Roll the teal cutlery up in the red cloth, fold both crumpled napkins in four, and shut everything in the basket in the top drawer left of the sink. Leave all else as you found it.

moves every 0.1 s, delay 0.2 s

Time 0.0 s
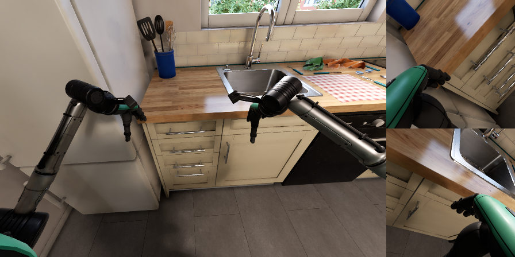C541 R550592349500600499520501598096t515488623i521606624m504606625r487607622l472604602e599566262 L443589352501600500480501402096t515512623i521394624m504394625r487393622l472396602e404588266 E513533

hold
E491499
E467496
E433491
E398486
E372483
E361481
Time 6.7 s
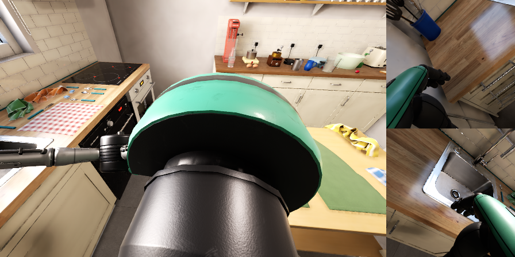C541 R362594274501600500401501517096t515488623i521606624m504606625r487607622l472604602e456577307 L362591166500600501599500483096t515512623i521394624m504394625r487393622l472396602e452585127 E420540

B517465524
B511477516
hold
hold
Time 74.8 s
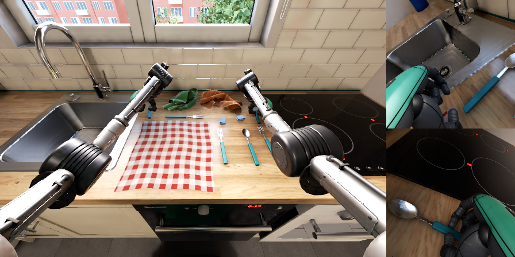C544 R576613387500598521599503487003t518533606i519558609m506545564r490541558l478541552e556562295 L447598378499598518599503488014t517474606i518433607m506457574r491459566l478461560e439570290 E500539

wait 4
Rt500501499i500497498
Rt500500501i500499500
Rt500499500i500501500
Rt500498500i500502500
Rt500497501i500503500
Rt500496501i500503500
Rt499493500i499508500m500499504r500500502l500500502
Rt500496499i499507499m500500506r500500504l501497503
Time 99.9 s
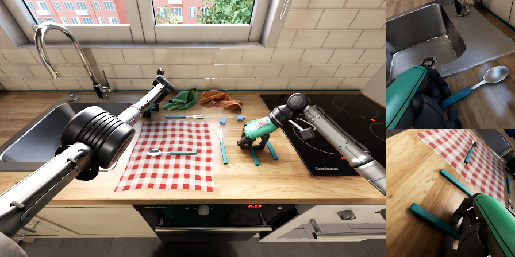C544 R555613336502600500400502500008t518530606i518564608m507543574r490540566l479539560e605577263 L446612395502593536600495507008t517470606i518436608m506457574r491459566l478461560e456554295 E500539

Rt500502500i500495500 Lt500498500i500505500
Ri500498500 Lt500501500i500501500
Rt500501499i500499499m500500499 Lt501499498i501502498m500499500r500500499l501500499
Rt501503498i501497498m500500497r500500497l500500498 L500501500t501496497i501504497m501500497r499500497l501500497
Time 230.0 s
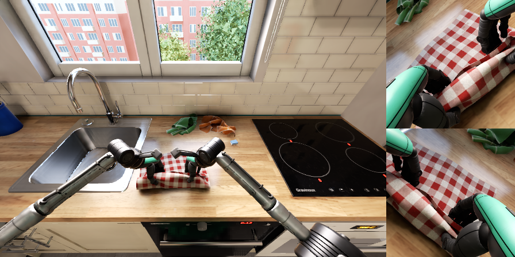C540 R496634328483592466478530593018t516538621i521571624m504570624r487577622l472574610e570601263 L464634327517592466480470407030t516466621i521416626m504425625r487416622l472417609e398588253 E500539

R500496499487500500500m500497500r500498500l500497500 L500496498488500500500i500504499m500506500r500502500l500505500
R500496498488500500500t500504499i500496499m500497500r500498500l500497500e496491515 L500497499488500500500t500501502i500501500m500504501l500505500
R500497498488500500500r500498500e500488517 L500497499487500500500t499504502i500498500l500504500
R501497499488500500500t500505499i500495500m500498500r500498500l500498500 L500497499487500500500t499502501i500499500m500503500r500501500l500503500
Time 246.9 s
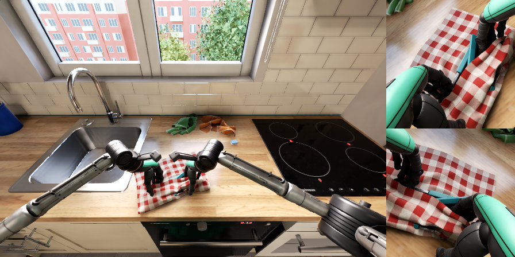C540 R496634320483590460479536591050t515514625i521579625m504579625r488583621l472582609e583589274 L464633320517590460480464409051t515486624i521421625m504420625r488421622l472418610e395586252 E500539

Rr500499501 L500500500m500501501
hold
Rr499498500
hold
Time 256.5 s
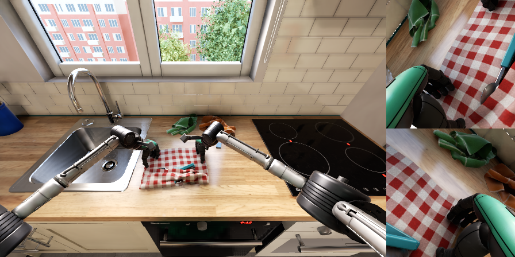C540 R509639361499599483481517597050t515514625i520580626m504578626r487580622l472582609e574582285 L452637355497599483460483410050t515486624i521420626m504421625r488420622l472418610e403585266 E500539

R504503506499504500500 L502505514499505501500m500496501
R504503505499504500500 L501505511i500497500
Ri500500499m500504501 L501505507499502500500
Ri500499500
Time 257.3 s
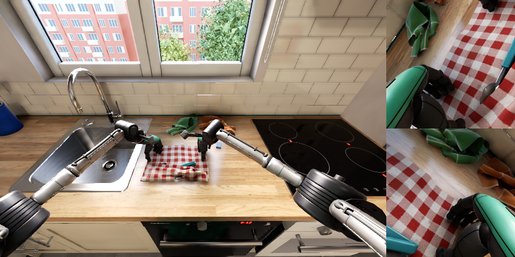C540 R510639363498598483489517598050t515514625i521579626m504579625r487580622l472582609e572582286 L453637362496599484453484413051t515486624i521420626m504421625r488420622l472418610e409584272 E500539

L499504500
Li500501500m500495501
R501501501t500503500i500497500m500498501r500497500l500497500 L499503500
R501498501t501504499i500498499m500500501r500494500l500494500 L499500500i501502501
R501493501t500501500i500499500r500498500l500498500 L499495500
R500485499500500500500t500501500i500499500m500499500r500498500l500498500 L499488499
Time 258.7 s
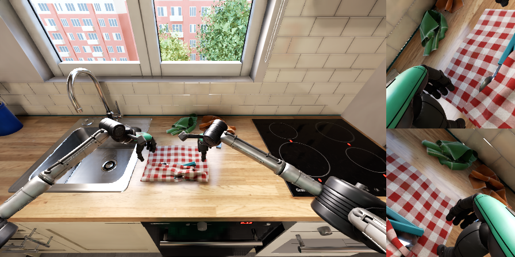C540 R509627352497600492490508599043t515518624i521576625m504577625r487577622l472578610e581582281 L448627354500600490456491411050t515486624i521421626m504420625r488420622l472418610e399582264 E500539

R498498474504500500500 L486494478503498498500
R498501478 L486497479
R498504482 L488498481500500499500
R499504487500500500500 L490499485
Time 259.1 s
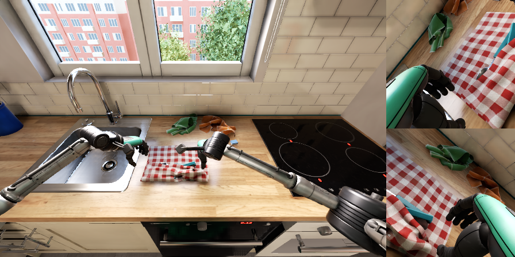C540 R509625342497600499491501600043t515518624i521576625m504577625r487577622l472578610e587584276 L442624345503600497459498409050t515486624i521421626m504420625r488420622l472418610e390579253 E500539

R500504492 L493500490
R500502496
hold
hold
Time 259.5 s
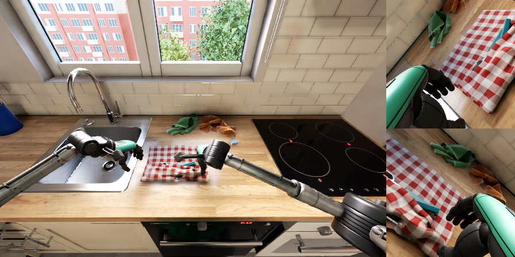C540 R508627337497600499491500600043t515518624i521576625m504577625r487577622l472578610e588586273 L439623340504600497458499409050t515486624i521421626m504420625r488420622l472418610e385575246 E500539

hold
hold
R500502501
R500504501
R500506501
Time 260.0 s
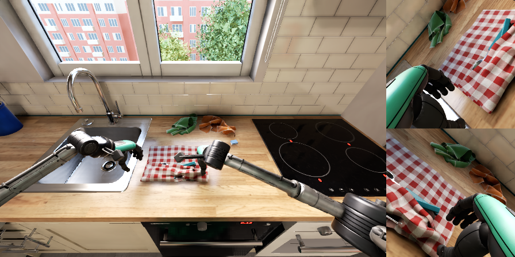C540 R508627337497600499491501600043t515518624i521576625m504577625r487577622l472578610e588586273 L439623340504600496458498409050t515486624i521421626m504420625r488420622l472418610e385575246 E500539

R500505501
R500506501
R500506501
R500506501
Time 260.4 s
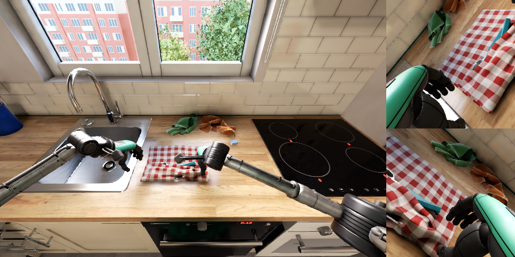C540 R508629337497600499491501600043t515518624i521576625m504577625r487577622l472578610e588586273 L439623340504600496458498409050t515486624i521421626m504420625r488420622l472418610e385575246 E500539

R501505501
R501506501
R500506501
R500506501
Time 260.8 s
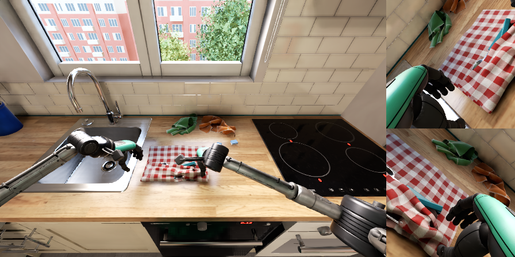C540 R508631338497600499490501600043t515518624i521576625m504577625r487577622l472578610e588587273 L439623340504600496458498409050t515486624i521421626m504420625r488420622l472418610e385575246 E500539

R500505501
R500506501
R500506501
R500506501
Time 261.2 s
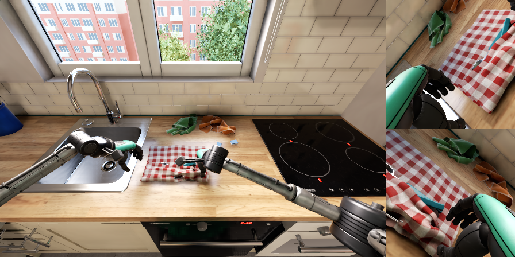C540 R508634338497600499491501600043t515518624i521576625m504577625r487577622l472578610e588588272 L439623340504600496458498409050t515486624i521421626m504420625r488420622l472418610e385575246 E500539

R500505501
R500505501
R500505501
R500503501
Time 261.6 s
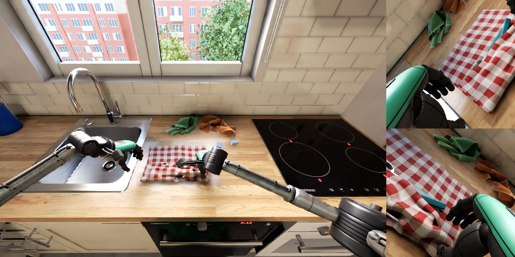C540 R508636339497600499491501600043t515518624i521576625m504577625r487577622l472578610e587588272 L439623340504600496458498409050t515486624i521421626m504420625r488420622l472418610e385575246 E500539

hold
R500500500
hold
Rt500502500i500499500m500498500r500498500
Rt500505500i500495500m500495500r500495500l500496500
Rt500505500m500495500r500495500
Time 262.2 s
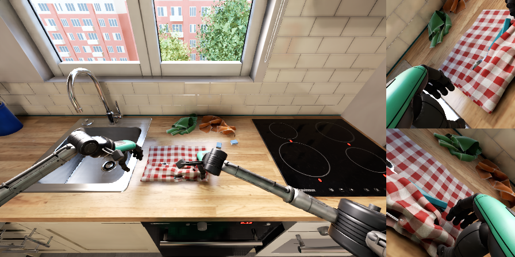C540 R508638339497600499491501600043t515518624i521576625m504577625r487577622l472578610e587588271 L439623340504600496458498409050t515486624i521421626m504420625r488420622l472418610e385575246 E500539

Rt500505500i500495500m500495500r500494500l500496500
Rt500504500i500495500m500495500r500494500l500496500
Rt500504500i500495500m500495500r500494500l500496500
Rt500504500i500494500m500495500r500494500l500495500
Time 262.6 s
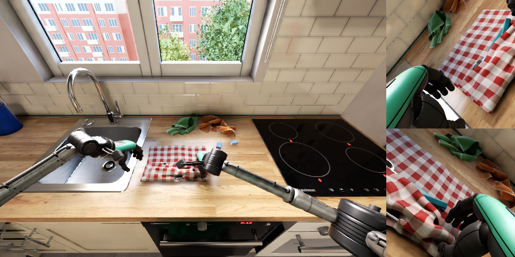C540 R508638339497600499491501600033t515523624i521571625m504571625r487571622l472574610e587589271 L439623340504600496458498409050t515486624i521421626m504420625r488420622l472418610e385575246 E500539

Rt500505500i500494500m500495500r500494500l500495500
Rt500505500i500494500m500495500r500494500l501494500
Rt500505500i500494500m500494500r500494500l501494500
Rt500505500i500494500m500494500r500494500l500494500
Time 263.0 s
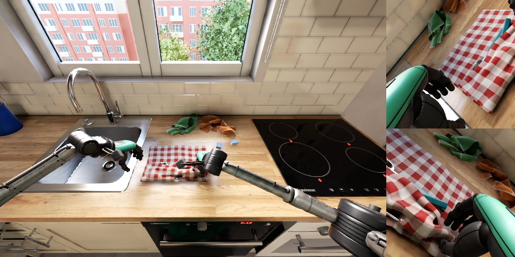C540 R508638339497600499491500600022t515528625i521564626m504565626r487563622l472569610e587589271 L439623340504600496458498409050t515486624i521421626m504420625r488420622l472418610e385575246 E500539

Rt500505500i500494500m500494500r500494500l500494500
Rt500505500i500494500m500494500r500494500l500494500
Rt500505500i500494500m500494500r500494500l500494500
Rt500505500i500493499m500494500r500494500l500494500
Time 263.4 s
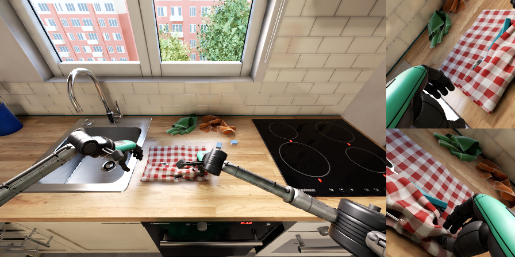C540 R508638339497600499491500600008t515534625i521557626m504558626r487556622l472561610e587589271 L439623340504600496458498409050t515486624i521421626m504420625r488420622l472418610e385575246 E500539

Rt500505499i500493498m500494499r500495499l500494500
Rt500506499m500494499l500494500
Rt500505499i499497499m500498499
Rt501511497i498494498m500497498
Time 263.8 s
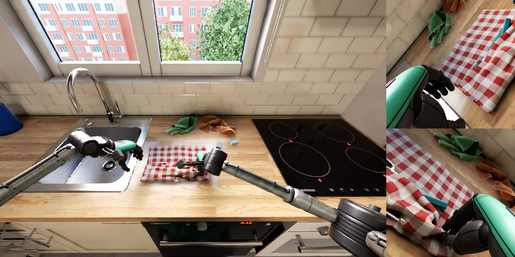C540 R508638339497600499491500600000t515537625i522551626m504551626r487549622l472553610e587589271 L439623340504600496458498409050t515486624i521421626m504420625r488420622l472418610e385575246 E500539

Rt502518494i498490496m500496497
Rt502521492i499487495m501494497
hold
hold
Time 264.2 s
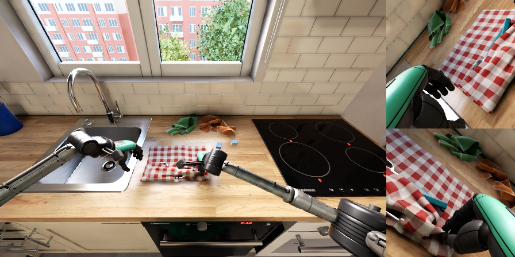C540 R508638339497600499491500600000t515538625i521551626m504550626r487547621l472549610e587589271 L439623340504600496458498409050t515486624i521421626m504420625r488420622l472418610e385575246 E500539

hold
hold
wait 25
R500497500
R500495499
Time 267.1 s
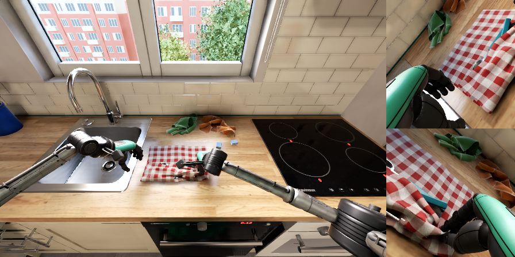C540 R508638339497600499491500600000t515539625i523549625m505550625r487547621l472549610e587589271 L439623340504600496458498409050t515486624i521421626m504420625r488420622l472418610e385575246 E500539

R500491499
R501488498
R500485496
R500485494
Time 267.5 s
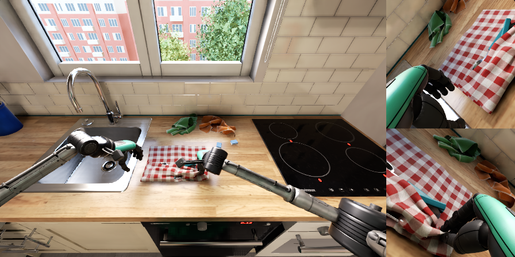C540 R508635339497600499491500600000t515539625i523549625m505550625r487547621l472549610e587588272 L439623340504600496458498409050t515486624i521421626m504420625r488420622l472418610e385575246 E500539

R500486491e505495501
R500487489e506496501
R499488488e505498499
R499490487500500500500e503500498
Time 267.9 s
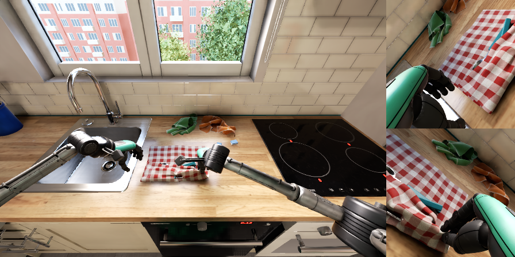C540 R509629336497600499491500600000t515539625i523549625m505550625r487547621l472549610e588587272 L439623340504600496458498409050t515486624i521421626m504420625r488420622l472418610e385575246 E500539

R499490488e503499498
R499491488
R499493491
R500495495
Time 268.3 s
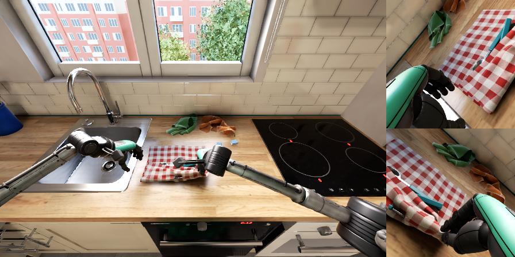C540 R508625331497600500491500600000t515539625i523549625m505550625r487547621l472549610e590586272 L439623340504600496458498409050t515486624i521421626m504420625r488420622l472418610e385575246 E500539

R500497498
hold
hold
hold
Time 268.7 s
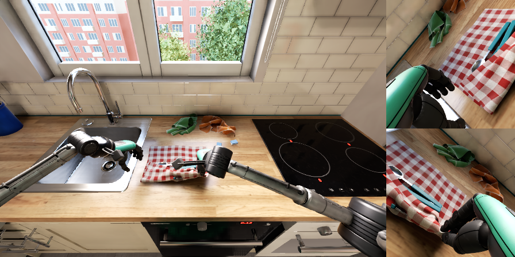C540 R508623329497600500491500600000t515539625i523549625m505550625r487547621l472549610e591586271 L439623340504600496458498409050t515486624i521421626m504420625r488420622l472418610e385575246 E500539

R500500498501500500500
R500501495502500500500
R500502491504500501500
R500502487506500501500
R500503484507500501500
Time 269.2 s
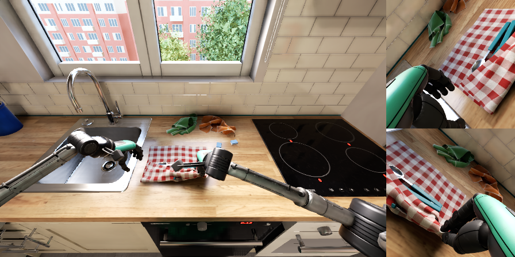C540 R508624328497600502491498600000t515539625i523549625m505550625r487547621l472549610e591586271 L439623340504600496458498409050t515486624i521421626m504420625r488420622l472418610e385575246 E500539

R500503483508500501500
R500505484508500501500
R500507484507500501500
R500509485506500500500
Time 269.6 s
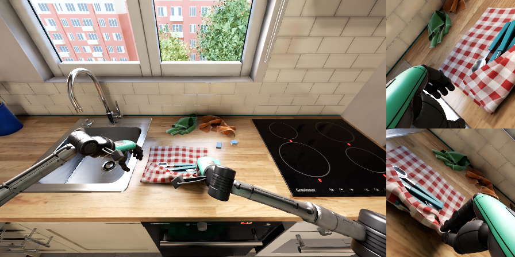C540 R508625322495599512491488599000t515539625i523549625m505550625r487547621l472549610e594588266 L439623340504600496458498409050t515486624i521421626m504420625r488420622l472418610e385575246 E500539

R500510486506500500500
R500510488505500500500
R500509489505500501500
R500506492
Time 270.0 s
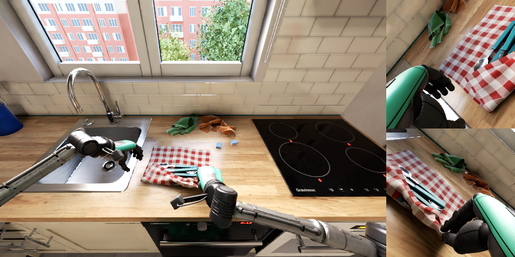C540 R508629317495598521491479597000t515539625i523549625m505550626r487547621l472549610e596590261 L439623340504600496458498409050t515486624i521421626m504420625r488420622l472418610e385575246 E500539

R500504494502500500500e502499498
R500502497501500500500e501499501
hold
hold
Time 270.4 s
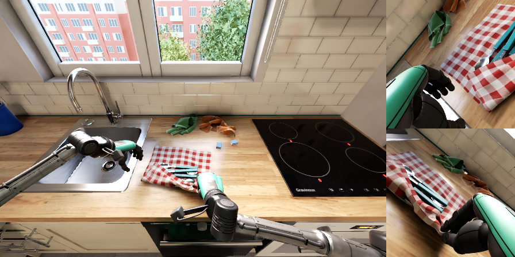C540 R508631314494597525491475596000t515539625i523549625m505550626r487547621l472549610e597591258 L439623340504600496458498409050t515486624i521421626m504420625r488420622l472418610e385575246 E500539

hold
R501499501499500500500 L502500498501499500500t500497500i500503500m500503500r500503500l500501500
R501498503498499500500 L504502497501497500500i500502500m500501500l500503500
R500497505497499499500 L508505494501495501500t500491499i500505499m500502499
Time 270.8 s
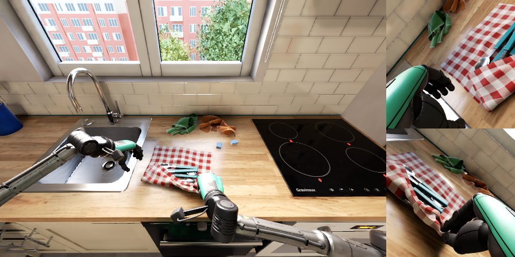C540 R508631314494597525491474596000t515539625i523549625m505550626r487547621l472549610e597591258 L439623340504600496459498409050t515486624i521421626m504420625r488421622l472418610e385575246 E500539

R500497507495499499500 L511506493501493501500t500499500i500501500m500501500
R500497509493498499500 L514508491501492500500t500494500i500504500m500503500
R500496510493497499500 L515509489501491500500t500503500i500499500m500501500
R500495511493498499500 L516509489502491500500t500502500
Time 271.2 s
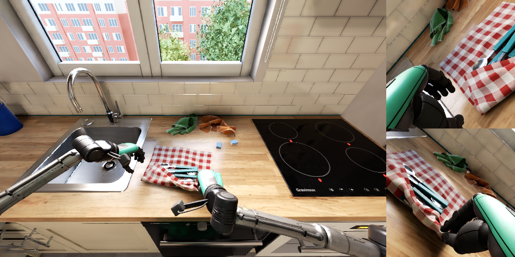C540 R508630316495598520489480597000t515539625i523549625m505550626r487547621l472549610e597590260 L442625338503600498466500406042t515480624i521424625m504423625r488423622l472421610e385576245 E500539

R500496511493498499500 L515509490502492500500
R500498512493499499500 L512511492501494500500
R500500512493499499500 L508513494500496501500
R500500512494500499500 L506513495
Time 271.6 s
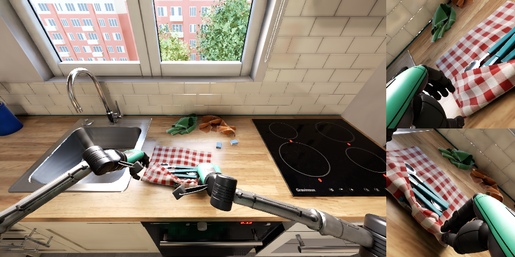C540 R508629320496599509486490598000t515539625i523549625m505550626r487547621l472549610e596588264 L448629334504600501477502403043t515482624i521424625m504424625r488423622l472421610e387581242 E500539

R500501511495500500500 L503512497500499500500
R500501508496500500500 L502509498
R500501505 L501506499
hold
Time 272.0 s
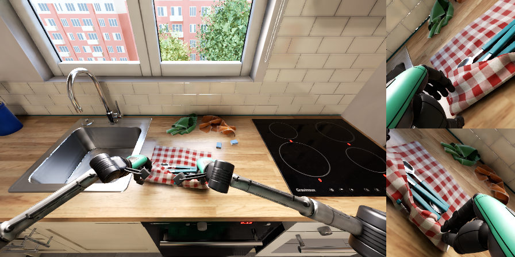C540 R508629324496600501486498599000t515539625i523549625m505550626r487547621l472549610e593587267 L450634332503600501480502402043t515482624i521424625m504424625r488423622l472421610e390584241 E500539

R500500501500500500500
hold
hold
hold
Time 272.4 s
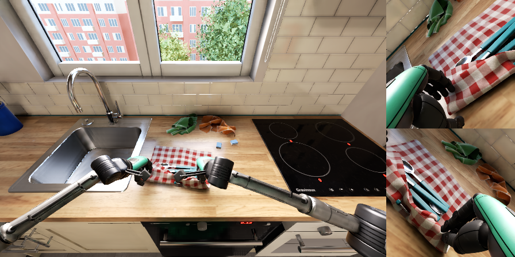C540 R508630325497600500486500599000t515539625i523549625m505550626r487547621l472549610e593587268 L451635332504600501480502402043t515482624i521424625m504424625r488423622l472421610e390585241 E500539

hold
hold
hold
hold
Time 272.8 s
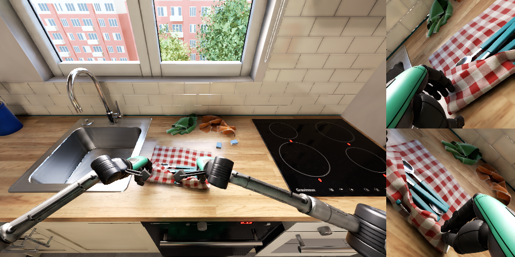C540 R508629325497600500486500599000t515539625i523549625m505550626r487547621l472549610e593587268 L450635332504600501480502402043t515482624i521424625m504424625r488423622l472421610e390585241 E500539

L500501500
L500502500
L500503499
L500503499
L500504500
L500505500
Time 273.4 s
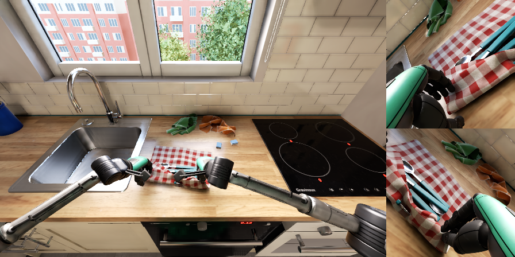C540 R508629325497600500486500599000t515539625i523549625m505550626r487547621l472549610e593587268 L450636332504600501480502402043t515482624i521424625m504424625r488423622l472421610e390585240 E500539

L500505500
L500504500
L500502500
L500502500
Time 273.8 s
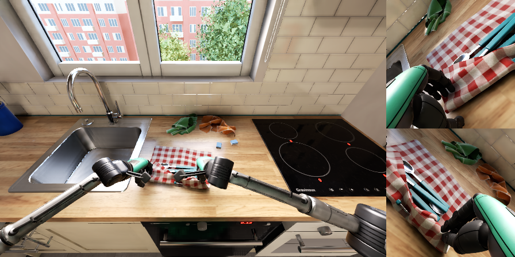C540 R508629325497600500486500599000t515539625i523549625m505550626r487547621l472549610e593587268 L450638332504600501480502402043t515482624i521424625m504424625r488423622l472421610e391585240 E500539

L500500500m500500501
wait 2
L500500500
hold
Lm500499500
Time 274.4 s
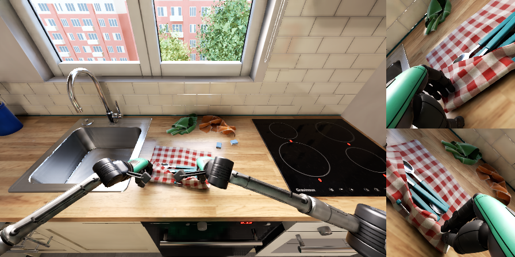C540 R508629325497600500486500599000t515539625i523549625m505550626r487547621l472549610e593587268 L450638332504600501480502402043t515482624i521424625m504424625r488423622l472421610e391586240 E500539

Lt500497500i500503500m500504500r500504500l500503500
Lt500496500i500504500m500505500r500505500l500504500
Lt500496500i500504500r500505500
Lt500496500i500504500m500505500r500505500l500504500
Li500504500m500505500r500505500l500504500
Lt500497500i500504500r500505500l500504500
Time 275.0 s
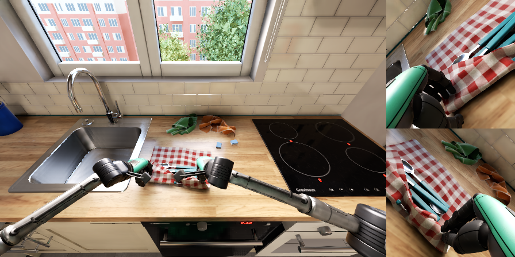C540 R508629325497600500486500599000t515539625i523549625m505550626r487547621l472549610e593587268 L450638332504600501480502402035t515478624i521428625m504429625r488429622l472425610e391586240 E500539

Lt500497500i500504500m500504500r500505500l500505500
Lt500497500i500504500m500504500r500505500l501505500
Lt500496500i500504500m500504500r500505500l501506500
Lt500496500i500504500m500504500r500505500l500506500
